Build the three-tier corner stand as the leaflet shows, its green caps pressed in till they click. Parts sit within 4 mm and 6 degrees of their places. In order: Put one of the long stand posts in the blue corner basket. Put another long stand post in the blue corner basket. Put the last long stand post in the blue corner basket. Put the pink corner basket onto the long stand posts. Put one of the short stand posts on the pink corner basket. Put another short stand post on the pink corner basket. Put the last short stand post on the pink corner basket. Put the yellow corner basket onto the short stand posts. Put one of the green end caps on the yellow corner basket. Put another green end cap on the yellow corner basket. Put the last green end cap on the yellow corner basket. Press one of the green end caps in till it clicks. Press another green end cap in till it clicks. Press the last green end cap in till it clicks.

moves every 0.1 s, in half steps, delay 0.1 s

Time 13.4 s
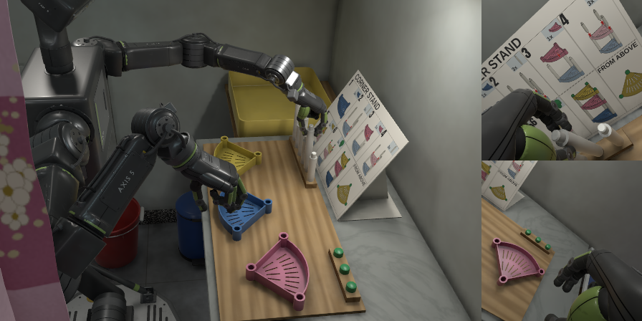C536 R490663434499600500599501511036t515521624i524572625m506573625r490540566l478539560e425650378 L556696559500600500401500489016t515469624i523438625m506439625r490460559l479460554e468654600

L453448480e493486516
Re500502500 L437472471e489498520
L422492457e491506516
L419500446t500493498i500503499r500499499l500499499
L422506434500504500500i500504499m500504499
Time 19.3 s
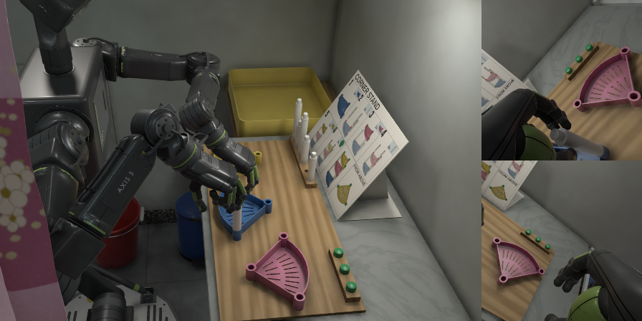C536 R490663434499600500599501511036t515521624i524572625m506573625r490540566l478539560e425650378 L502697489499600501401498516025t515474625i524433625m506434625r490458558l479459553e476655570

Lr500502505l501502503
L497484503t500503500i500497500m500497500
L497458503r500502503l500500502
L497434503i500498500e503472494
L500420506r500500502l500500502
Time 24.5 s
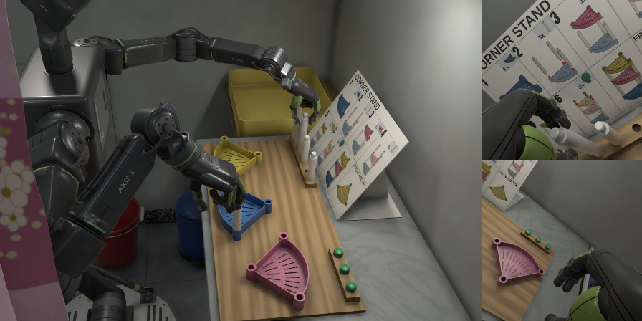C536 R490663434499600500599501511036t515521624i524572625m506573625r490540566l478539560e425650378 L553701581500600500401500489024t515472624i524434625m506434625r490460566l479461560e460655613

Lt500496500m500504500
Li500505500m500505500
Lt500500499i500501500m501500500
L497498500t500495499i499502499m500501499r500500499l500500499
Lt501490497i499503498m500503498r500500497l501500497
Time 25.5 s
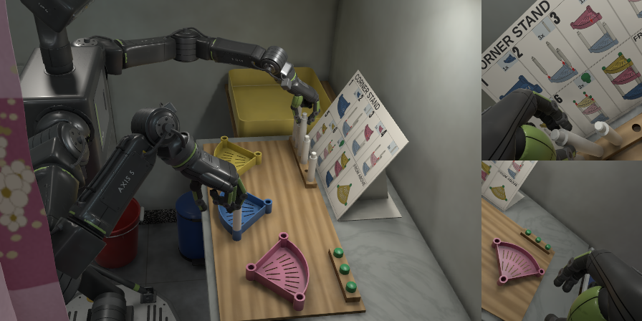C536 R490663434499600500599501511036t515521624i524572625m506573625r490540566l478539560e425650378 L553701581500600500401500489015t515468624i524438625m506439625r490460562l479461556e460655613

hold
L499494501r500499497l500499498
L499474501
L494452500
L484444496r500499498l500499498
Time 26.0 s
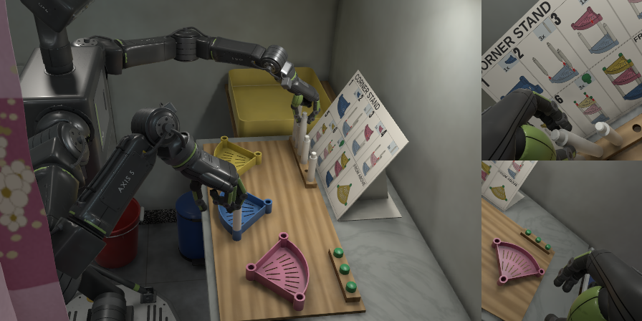C536 R490663434499600500599501511036t515521624i524572625m506573625r490540566l478539560e425650378 L553699581500600500401500489016t515469624i524438625m506439625r490459558l479460553e460654613

L470450491
L454466484
L441488475r499498499l500499500e481504523
L441496455e488510513
L444494431
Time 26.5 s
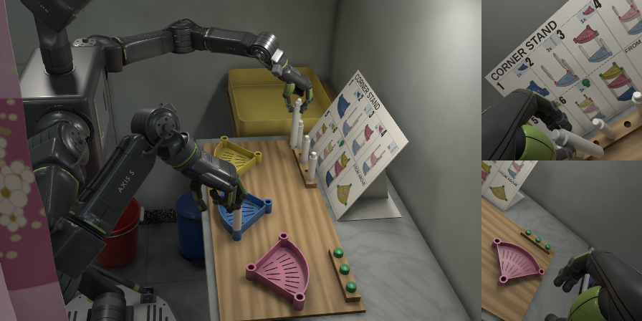C536 R490663434499600500599501511036t515521624i524572625m506573625r490540566l478539560e425650378 L545689577500600500401500489016t515469624i524438625m506439625r490458556l478459551e457651617

L454490415
L460490408
L466488405
L467486403
L470484403
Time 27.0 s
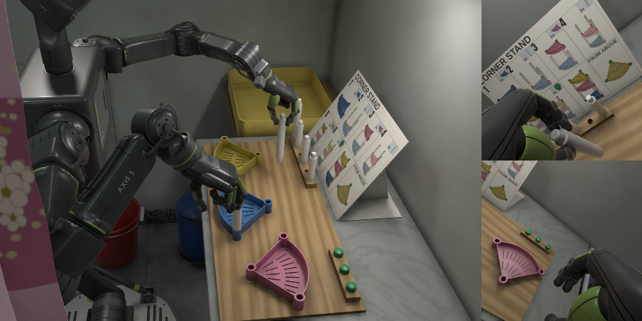C536 R490663434499600500599501511036t515521624i524572625m506573625r490540566l478539560e425650378 L533688554500600500401500489016t515469624i524438625m506439625r490457556l478458551e461650612

L470486403
L470488403
L472490405
L473498415
L477506431
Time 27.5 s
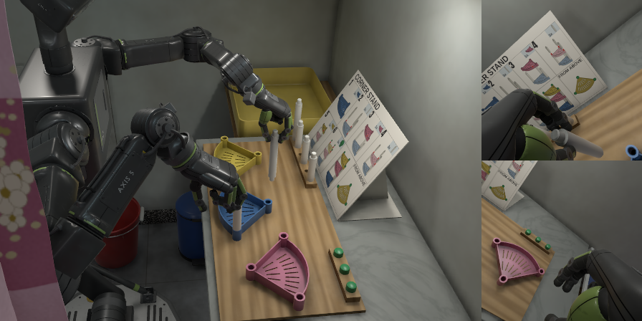C536 R490663434499600500599501511036t515521624i524572625m506573625r490540566l478539560e425650378 L526685527500600500401500489016t515469624i524438625m506439625r490457556l478458551e471648595

L485516458
L492524482
L496518496
hold
hold
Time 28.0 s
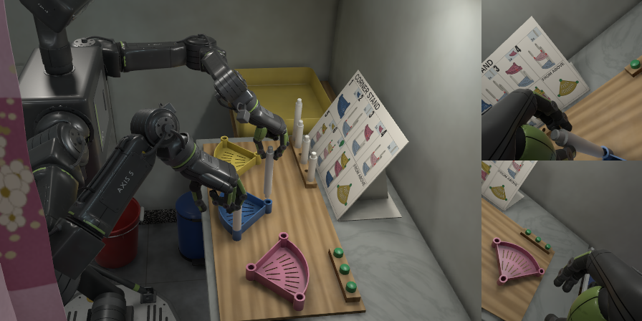C536 R490663434499600500599501511036t515521624i524572625m506573625r490540566l478539560e425650378 L523689516500600500401500489016t515469624i524438625m506439625r490457556l478458551e474649587

hold
hold
hold
hold
hold
hold
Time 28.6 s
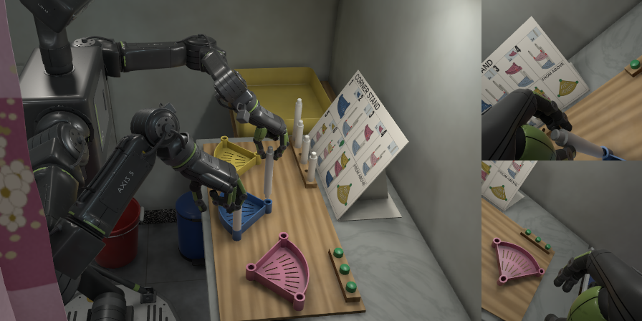C536 R490663434499600500599501511036t515521624i524572625m506573625r490540566l478539560e425650378 L523689516500600500401500489016t515469624i524438625m506439625r490457556l478458551e474649587

hold
hold
hold
hold
hold
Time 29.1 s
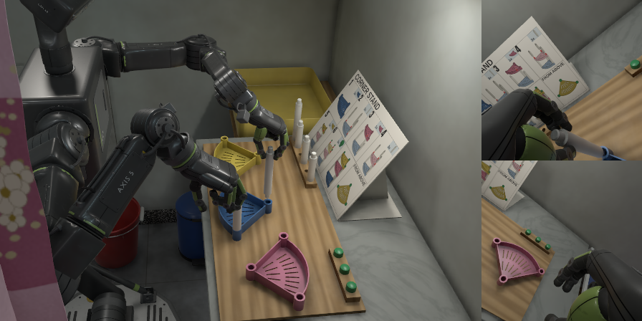C536 R490663434499600500599501511036t515521624i524572625m506573625r490540566l478539560e425650378 L523689516500600500401500489016t515469624i524438625m506439625r490457556l478458551e474649587

hold
hold
hold
hold
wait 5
L500508503499500499500
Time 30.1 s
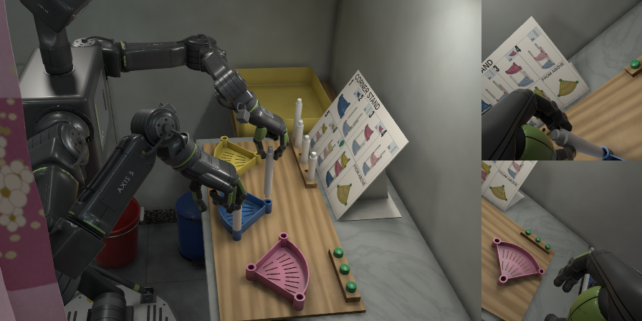C536 R490663434499600500599501511036t515521624i524572625m506573625r490540566l478539560e425650378 L523689516500600500401500489016t515469624i524438625m506439625r490457556l478458551e474649587

L503516503
L500520503499500499500
L499520501
L497524503e499522499
L497524503
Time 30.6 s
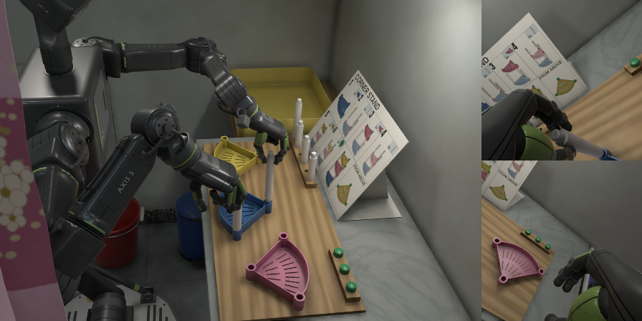C536 R490663434499600500599501511036t515521624i524572625m506573625r490540566l478539560e425650378 L523693516501600499401500489016t515469624i524438625m506439625r490457556l478458551e473652587

L497516503
L499504501
Lt499493498i500504499
hold
hold
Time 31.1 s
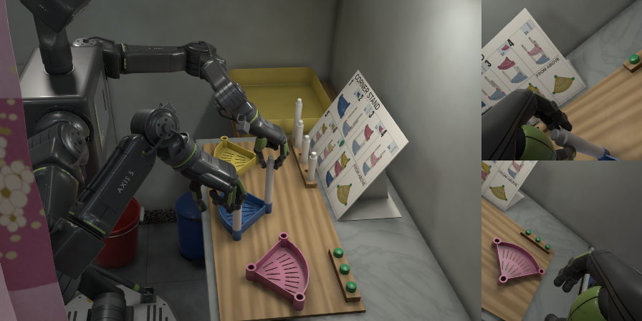C536 R490663434499600500599501511036t515521624i524572625m506573625r490540566l478539560e425650378 L523697516501600499401501489015t515469624i524438625m506439625r490457556l478458551e473655587

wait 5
Lt501493498
Lt501495499i499503499m500503499
Lt500499500i500501500m500501500
Lt500501500i500499500m500499500
Lt500503500i500496500m500496500
Lt500505500i500494500m500494500
Lt500506500i500494500m500493500r500501502l500500503
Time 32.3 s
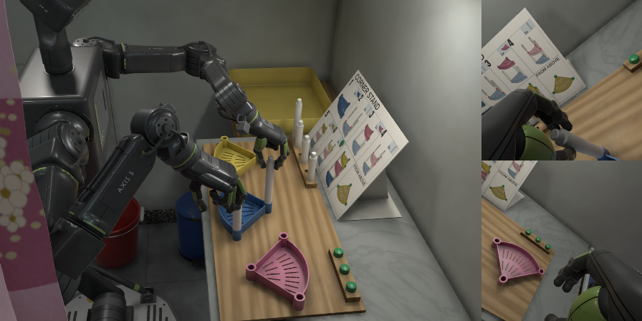C536 R490663434499600500599501511036t515521624i524572625m506573625r490540566l478539560e425650378 L523697516501600499401501489019t515470624i524436625m506437625r490457556l478458551e473655587

Lt500503500m500496500r500502506l501502505
Lr500501504l501504504
L497492503t500503500i500497500m500497500r501503504l501502504
L497470503r500502504l501501504
L499444501r500501503
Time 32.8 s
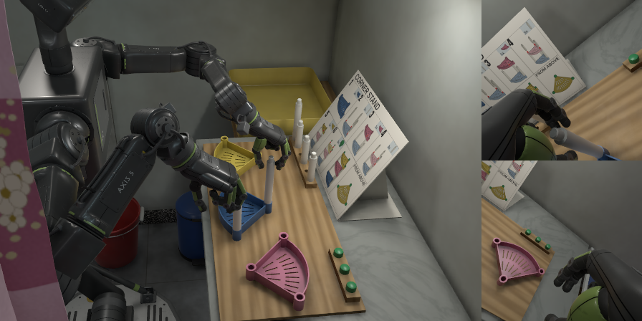C536 R490663434499600500599501511036t515521624i524572625m506573625r490540566l478539560e425650378 L523697516501600499401501489031t515476624i524430625m506430625r490459561l478461556e473655587

L499426504r500500502
L499420510r500499502
L502432527
L507452545
L510476565
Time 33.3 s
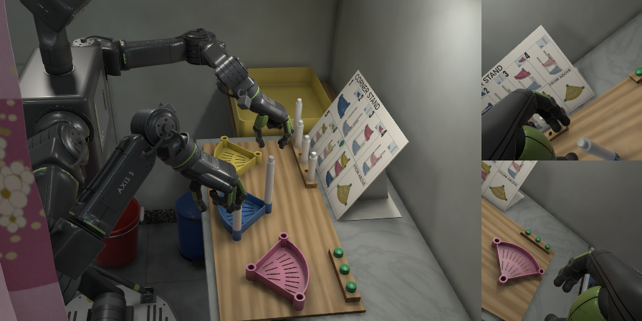C536 R490663434499600500599501511036t515521624i524572625m506573625r490540566l478539560e425650378 L524680519501600499401501489035t515478624i524428625m506428625r490460565l479461560e473645589

L515498577
L518518589
L520528596
L521528597e465528560
L526522598
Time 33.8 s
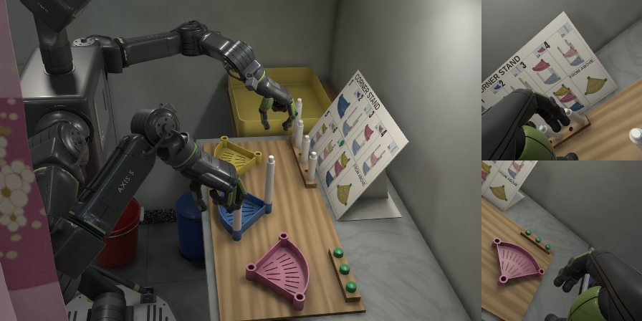C536 R490663434499600500599501511036t515521624i524572625m506573625r490540566l478539560e425650378 L528680540501600499401500489035t515478624i524428625m506428625r490460566l479461560e466646604

L528516598
L530510597
L531506598
L534502598
L536498599
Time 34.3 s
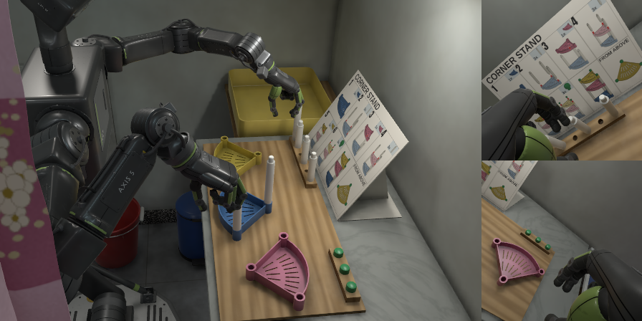C536 R490663434499600500599501511036t515521624i524572625m506573625r490540566l478539560e426651378 L537685566500600499401500489035t515478624i524428625m506428625r490460566l479461560e457650617

L535494597
L535494597
L535494594501500499500
L531496584
L526498569
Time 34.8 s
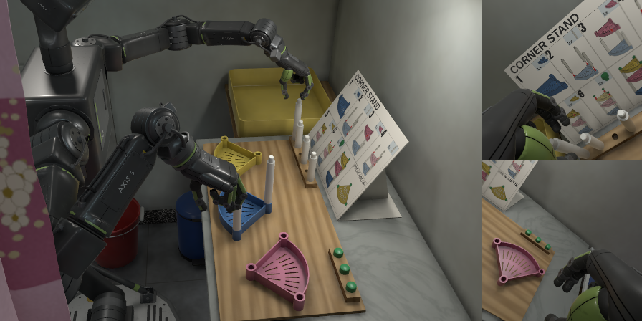C536 R490663434499600500599501511036t515521624i524572625m506573625r490540566l478539560e426651378 L547685593500600499401500489035t515478624i524428625m506428625r490460566l479461560e453650621

L517506546
L508510524
hold
L499500501
hold
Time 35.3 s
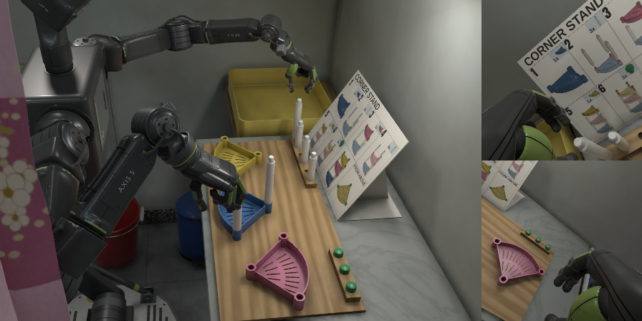C536 R490663434499600500599501511036t515521624i524572625m506573625r490540566l478539560e426651378 L551686604500600500401500489035t515478624i524428625m506428625r490460566l479461560e454650621

L497500500
hold
hold
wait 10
L497516500t500498500i499503500m500503500
L496534499t501496500i499502500m500502500
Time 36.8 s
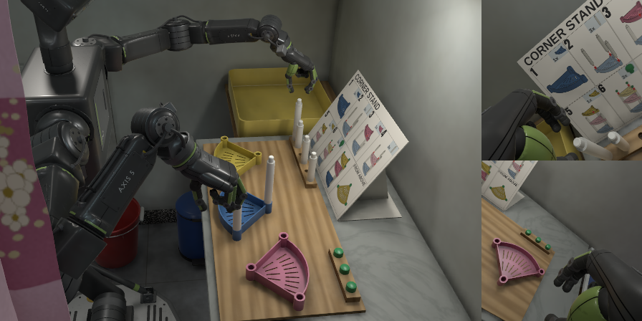C536 R490663434499600500599501511036t515521624i524572625m506573625r490540566l478539560e425651378 L551687604501600500401501489035t515478624i524428625m506428625r490460566l479461560e453650621

L496548499t500498500i500502500m500502500
L497550500t500497500i500502500m500501500
L497546500t500501500i501500500m500500501
L496536502i500501500
L496520502500500500500i500499500
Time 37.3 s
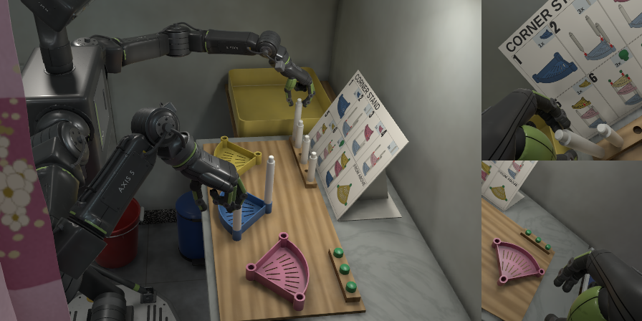C536 R490663434499600500599501511036t515521624i524572625m506573625r490540566l478539560e426651378 L551700603500600500401500489030t515475624i524431625m506430626r490460566l479461560e453655621

Li499500500m500501499
hold
Lt500496500i500505500m500506499
Lm500504500
Lt500496500i500505500m500504500
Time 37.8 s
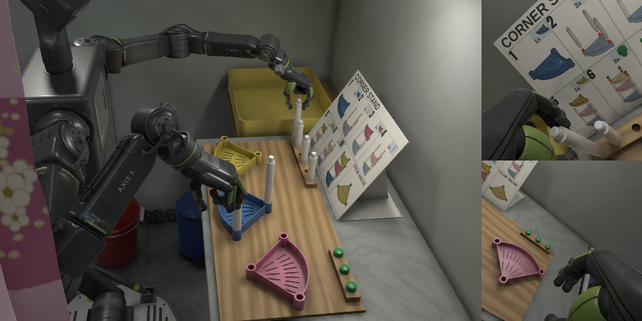C536 R490663434499600500599501511036t515521624i524572625m506573625r490540566l478539560e426651378 L551701604500600500401500489026t515474624i523433625m506434625r490460566l479461560e452656621

Lt500497500i500505500m500504500
Lt500497500i500505500m500504500
Lt500497500i500505500m500504500
Lt500501500i500501500m500504500
Lt500497499i500502499m500501499
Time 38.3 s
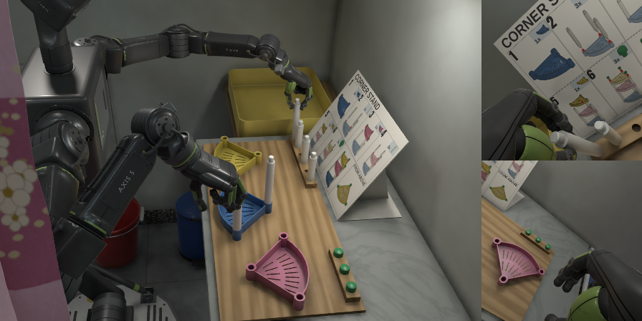C536 R490663434499600500599501511036t515521624i524572625m506573625r490540566l478539560e426651378 L551701604500600500401500489017t515471624i524439626m506439625r490460566l479461560e452656621

Lt501492498i499503499m500501499r500500498l500499498
Lt501492498r500500497l500500497
Lr500500497l501500497
Li500504499m500503499r500500497l501500497
Lt500495499r500500497
